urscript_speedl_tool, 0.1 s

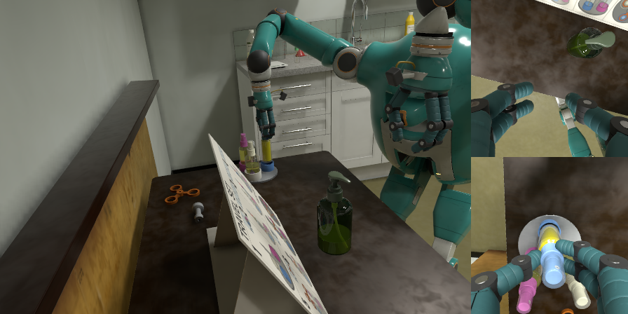R 58 390 1081, 1 100 -2, 28 -2 -96, 14, tips 0 -15 144, 12 15 146, -12 16 145. L 291 247 584, -12 99 0, -37 -5 93, 35, tips 0 27 145, 12 -26 146, -12 -25 146. Base. Camera 527, -4 39 92, 99 11 0

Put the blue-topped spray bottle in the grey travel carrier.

speedl(in_tool([0.000, 0.000, 0.019, 0.00, 0.00, 0.00]), a=5) # right
rq_move(254) # right
set_thumb([0.000, 0.000, 0.000]) # right
set_index([0.000, 0.000, 0.000]) # right
set_middle([0.000, 0.000, 0.000]) # right
speedl(in_tool([0.000, 0.000, 0.000, 0.00, 0.00, 0.00]), a=5) # left
rq_move(183) # left
set_thumb([0.000, 0.000, 0.000]) # left
set_index([0.000, 0.000, 0.000]) # left
set_middle([0.000, 0.000, 0.000]) # left
set_base([0.000, 0.000, 0.00])
